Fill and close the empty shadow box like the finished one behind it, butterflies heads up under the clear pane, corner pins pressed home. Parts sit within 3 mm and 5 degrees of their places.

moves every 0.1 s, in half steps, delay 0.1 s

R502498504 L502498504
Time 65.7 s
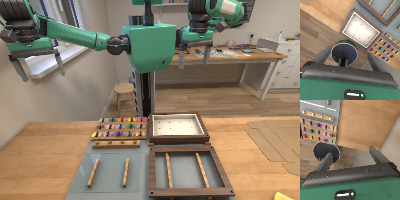C532 R401548374500600500408500461110e355509454 L543549394500600500408500462110e608506460

B502500495
B507501483
B514501467
B521501453
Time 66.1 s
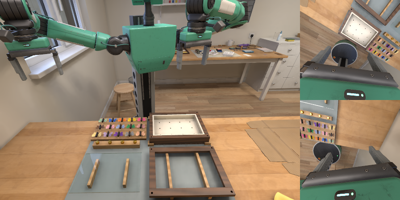C532 R397547376500600499407500464110e354509456 L540549391500600500406500465110e607506457

B525501442
B528502436
R500496506 B529502432
B528501434
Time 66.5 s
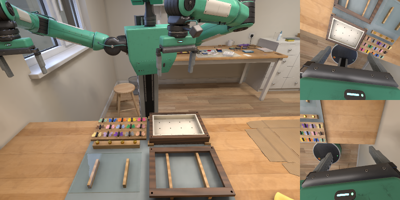C532 R375548385500600500402500482110e347509470 L518549374500600501402500482110e598506429

B525501440
L500498503 B520501452
B515501465
B508501481
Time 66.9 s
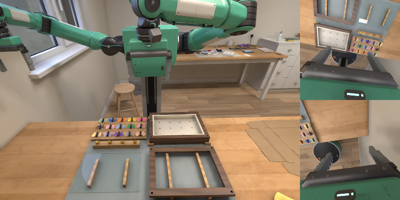C532 R356548397500600500400500498110e344510488 L496549362500600501400500499110e582506401

hold
hold
hold
hold
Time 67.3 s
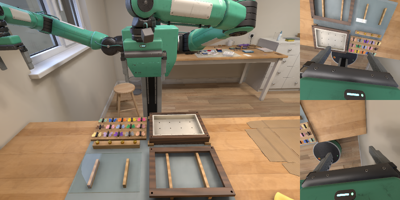C532 R355547400500600499400500500110e343509491 L494549362500600500400500501110e579506397

hold
hold
hold
hold
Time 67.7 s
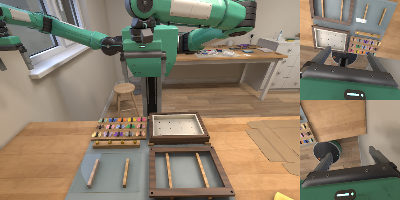C532 R355548399500600500400500500110e343509491 L493549361500600501400500501110e579506397

hold
R502504504500502500500
R500512506500504497500
R500520508500506497500
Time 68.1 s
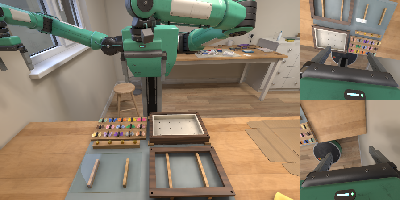C532 R355549400501600500400501502110e343510491 L493549361500600501400500501110e579506397

R503528511501508496500
R506538511501510493500
R510548512501510493500
R514554511503510491500e487548499
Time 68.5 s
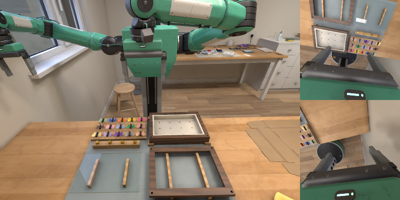C532 R355556401505600500400505508110e341516492 L493549361500600501400500501110e579506397

R523560508504512490500e486560495
R535566503504512490500e487566488
R547568500504510490500e488572483
R559568495504508490500e489576476
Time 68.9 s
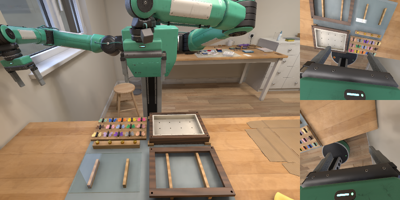C532 R361570402513599502402512517110e339527492 L493549361500600501400500501110e579506397

R570566489504506490500e492576462
R583564485505504491500e497580453
R594558482504502493500e501576443 Le497500500
R603550481503498494500e508566433
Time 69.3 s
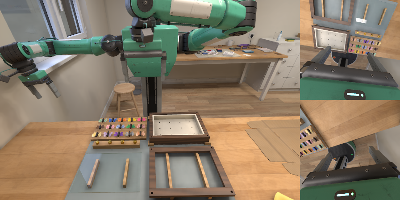C532 R377585399520598505404518521110e337543485 L493549361500600500400500501110e579506397

R611538481501496496500e513556425
R617532484503494497500e516546422
R616524485500492500500e523538414
R614516489500492503500e523526417
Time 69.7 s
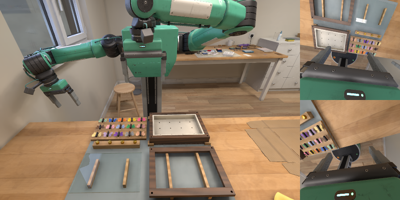C532 R398593395522597507404520519110e340555470 L493549361500600501400500501110e579506397

R609510495499492504500e529508414
R501498501500500500500
hold
hold
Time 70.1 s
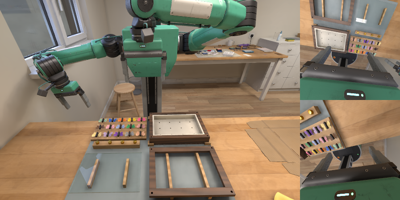C532 R409595394520598508403519517110e342558461 L494549362500600500400500501110e579506397

hold
hold
R501498501500500500500
Re500494497
hold
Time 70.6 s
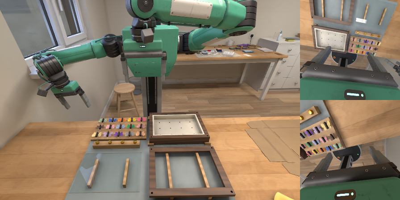C532 R409595393520598508403519517110e342558461 L494549361500600501400500501110e579506397

Re497484500
hold
hold
hold
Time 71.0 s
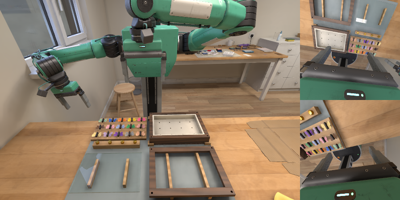C532 R409595393520598508403519517110e342555461 L494549361500600501400500501110e579506397

hold
R504498501500500500460 L504500501500500500460
R517502505499498501460 L517504505500500500460
R533510506497496506460 L534510510500500500460
R558518508495494509460 L558520514500500500460
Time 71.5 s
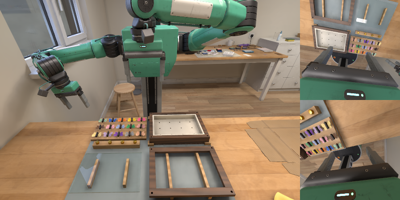C532 R411596394520598508403519516083e342555461 L495550362500600501400500501089e580506397

R581526510492490512460 L578528516500500500460
R594532511492488514467 L593534518500500500460
R499500501500500500500 L470488497500500500470
L430470489
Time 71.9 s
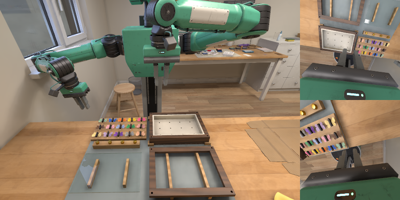C532 R417598394516598506402515514014e344558456 L510556365500600500400500501010e596510400

hold
hold
hold
B500503500
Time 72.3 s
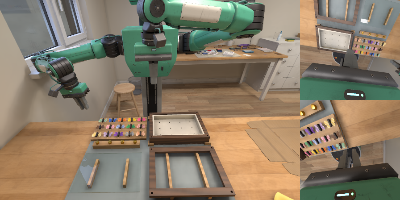C532 R417598394516598507402515514014e343558457 L501552363501600500400501501000e587509398

B500514500
B500527500
R506496503
hold
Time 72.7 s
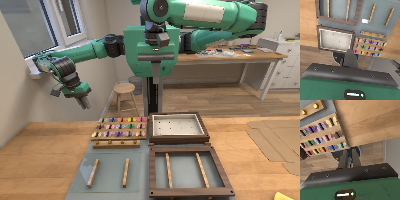C532 R419598395516598506402515514014e345558457 L503552363500600500400500501000e589509398

L494496503
hold
hold
hold
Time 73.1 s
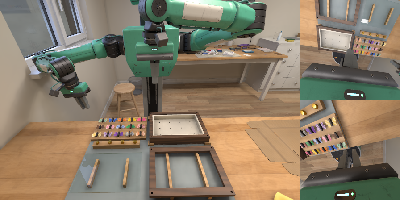C532 R418598394516598506402516514014e345557457 L502552363500600500400500501000e588508398

R501498501
hold
hold
hold
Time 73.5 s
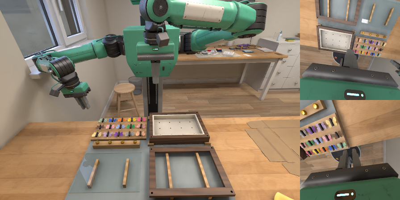C532 R418597394516598506402515514014e345557457 L503552363500600500400500501000e589508398

hold
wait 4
L507496507504504507500
L510494512510508512500
L516494515515512519500
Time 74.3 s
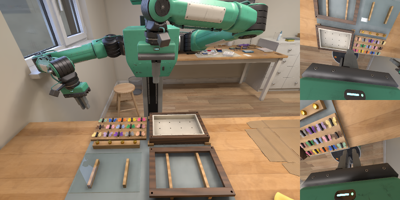C532 R418597394516598506402515514014e345557457 L503552364497600503400497503000e590509398

L516492518518516525500
L518492519518516528500
L518492519518516528500
L519492521518516528500
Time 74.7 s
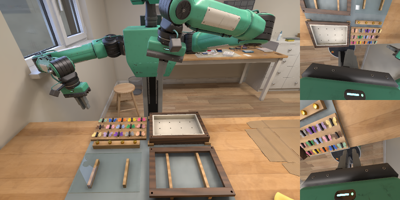C532 R418597394516598506402515514014e345557457 L507550367480597517403478513000e598516398

L519492521516514529500
L516492521516514529500
L518492519516514529500
L518492519515514531500
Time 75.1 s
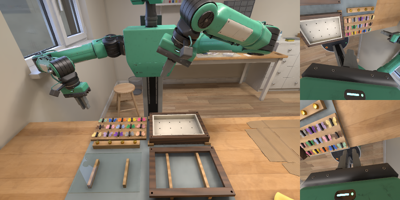C532 R418597394516598506402515514014e345557457 L510549371463587532412456519000e607526399

L519492521514514532500e531542510
L519492521512512531500
L518492519512512531500
L516492521514512532500
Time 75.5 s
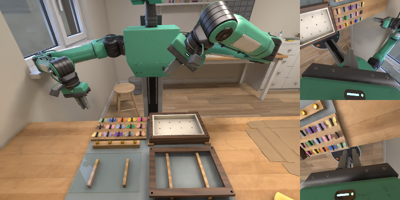C532 R418597394516598506402515514014e345557457 L514547375447573544427435521000e614535402

L518492519512510534500
L518492519511510532500
L518492519511510532500
L513494518509508528500
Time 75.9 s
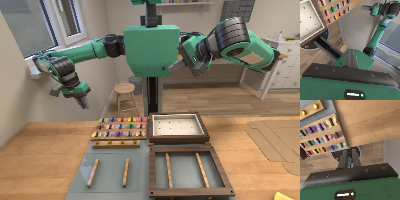C532 R418597394516598506402515514014e345557457 L517546378436554555448417520000e619546405

L512494514506504522500e512528511
L507496510e506514505
L503498506502502504500e499502499
hold
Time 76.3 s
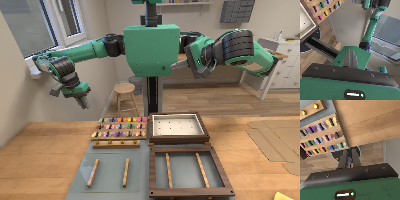C532 R418597394516598506402515514014e345557457 L519545381431542559460410517000e623552407

hold
hold
hold
L503498506
L503498506
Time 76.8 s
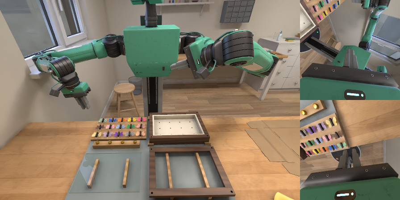C532 R418597394516598506402515514014e345557457 L519545381431542559460410517000e622552407

hold
hold
hold
Re499490499
Re498474496
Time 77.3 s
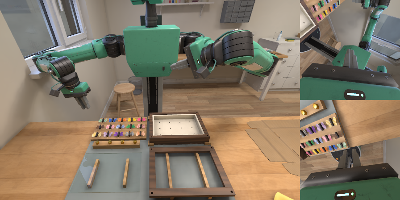C532 R418597394516598507402515514014e345557457 L519545381431542559460410517000e623552407

Re497468497
Re497472500
Re499474499
Re500470494
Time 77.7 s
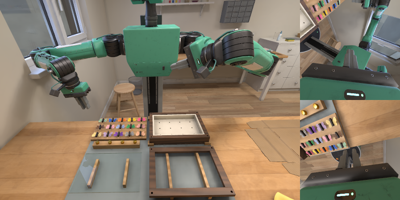C532 R418597394516598506402515514014e344551457 L519545381431542559460410517000e623552407

Re500470494
Re500474494
Re501474496 Le497498497
Re503472497
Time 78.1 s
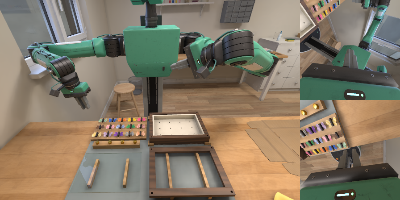C532 R418598394516598507402515514014e344545457 L519545381431542559460410517000e623552407

Re503474494
Re503474494 Le500496500
Re504468496
Re504472496
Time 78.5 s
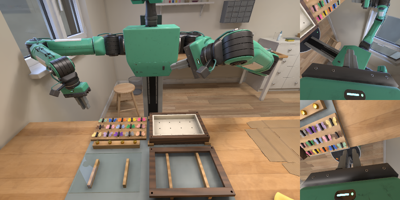C532 R418598394517598507402516514014e344539457 L519545381431542559460410517000e623551407

Re503468497
hold
R500498503 L502500504
hold
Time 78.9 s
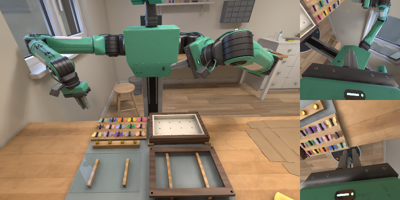C532 R418597394517598507402516514014e345533457 L519545381431542559460410517000e623552407

hold
R516502504497498503500e508488483 L514506502497498494500
R531508505497496506500 L530514503497496489500
R543514507496494507500 L551524504495496482500
R547516506496494507500 L568536504492494473500
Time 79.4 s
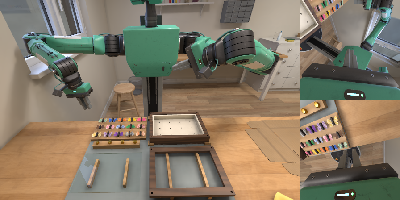C532 R421599395515599506402514512014e346531454 L522546381432545558456412518000e625551409

R548516507496494507500 L577540503491492469500
R548516507496494507500 L581542505489492468500
R550518508496494507500 L582544506489490468500
R550518508496494507500e535486442 L582544503489488468500e541484541
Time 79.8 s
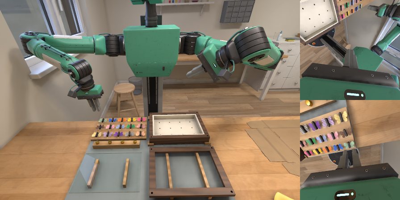C532 R431603396509600504401508507014e351530444 L538555382441563551437425520000e634548416

R548518507496494507500e538484442 L581544505488490469500e539484540
R547516506496492507500 L581544505486488468500e537486543
R541514506496494507500 L581544505486488468500
R533512506497496506500 L581542505486488471500
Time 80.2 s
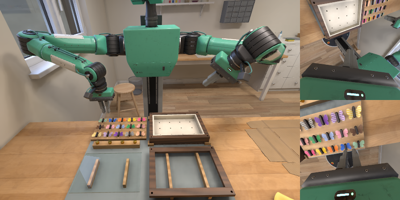C532 R442607397503600501400502502014e359527432 L556565382454580539420444520000e643545426

R517506505 L581542505485486472500
L581544505484486471500
R500498503 L579544506484486471500
L578544505485484472500
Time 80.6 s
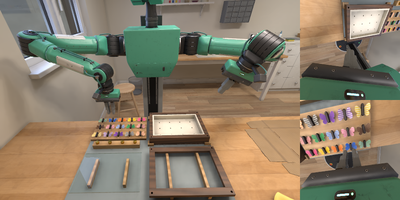C532 R447609397500600500400500500014e363527427 L574575382470592525408465516000e650545437

L579544503484484474500e524496550
L581544502482484472500
L577540503482486475500
L567536505484488479500
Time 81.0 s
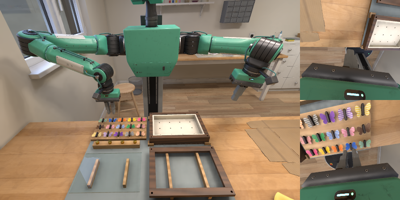C532 R447609397500600500400500500014e363526426 L592585383487599511401486507000e656545449

L551526504488490483500
L535516503490492488500
L517508502
hold
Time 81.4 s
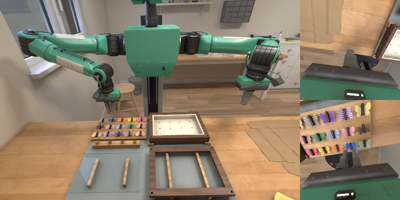C532 R447609398500600500400500500014e363526426 L603592383498600502400498501000e659545458

hold
hold
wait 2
R499498504 L496498502
L494498500
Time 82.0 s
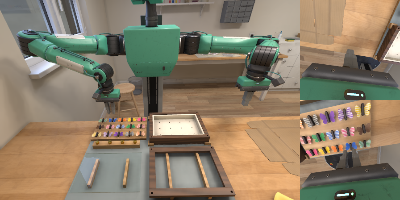C532 R447609397500600500400500500014e363526426 L604592383500600500400500500000e660545458

hold
R499498501
hold
R499502501
R494524503
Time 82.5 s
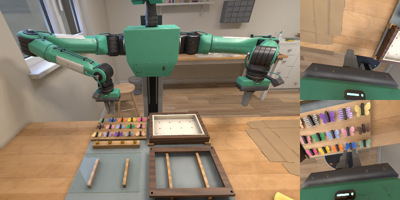C532 R447609398500600500400500500014e363526426 L604592383500600500400500500000e659546458

R492546503
R494548503499500499500
R497538503
R499526501
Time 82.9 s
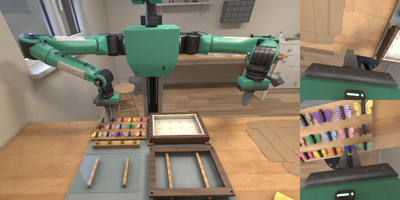C532 R446616398500600500400500500014e363530426 L604592383500600500400500500000e659546458

R499514501
R500506503
hold
hold
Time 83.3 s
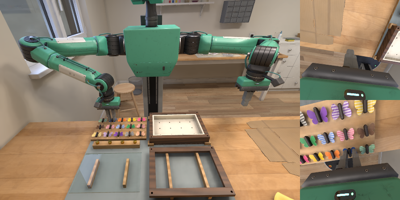C532 R445620398500600500400500500014e363533425 L604592383500600500400500500000e659546458

R499498501500500500496
hold
R499498501500500500497
hold
